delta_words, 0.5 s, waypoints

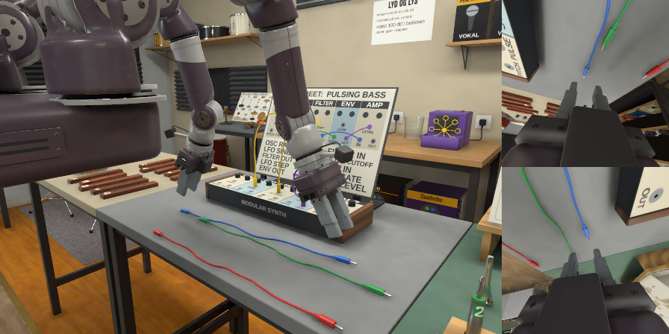R 168 282 623, 37 89 -25, 70 -9 71, 32. L -181 284 902, -33 91 25, -53 4 -85, 32. Base. Camera 363, 0 25 97, 100 2 0

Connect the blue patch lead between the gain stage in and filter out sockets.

R right 2 down 34 away 8 tipnear 11 ccw 7 tipright 4 L left 8 down 34 away 6 tipaway 3 cw 5 tipleft 9 B500500500
